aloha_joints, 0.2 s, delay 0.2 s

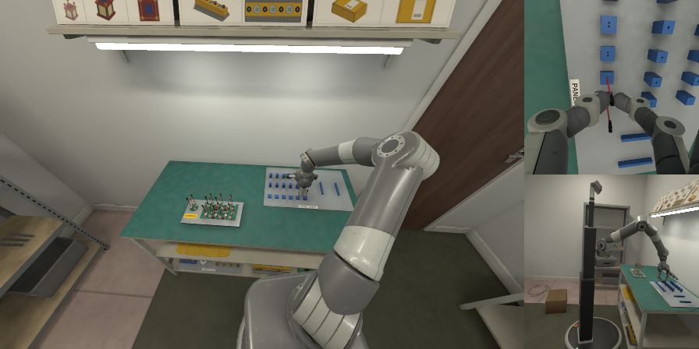R joints 49 52 45 102 -69 46 26, 636 -155 105, 16 -4 -99, 97 -20 17, 2, tips 0 -14 176, 30 122 160, 0 12 178, -30 124 157. Torso joints 826. Base. Head -7 46. Camera 20 146 897, 69 -9 -72, -12 -99 0
[0.849, 0.912, 0.777, 1.784, -1.211, 0.796, 0.462, 0.02, 0.000, -0.014, 0.176, 0.030, 0.122, 0.160, 0.000, 0.012, 0.178, -0.030, 0.124, 0.157, 0.826, 0.000, 0.000, 0.000, -0.123, 0.799]

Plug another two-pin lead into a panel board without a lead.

[0.853, 0.905, 0.781, 1.788, -1.206, 0.800, 0.457, 0.00, 0.000, -0.004, 0.171, 0.030, 0.114, 0.166, 0.000, -0.005, 0.170, -0.030, 0.116, 0.164, 0.826, 0.000, 0.000, 0.000, -0.124, 0.799]
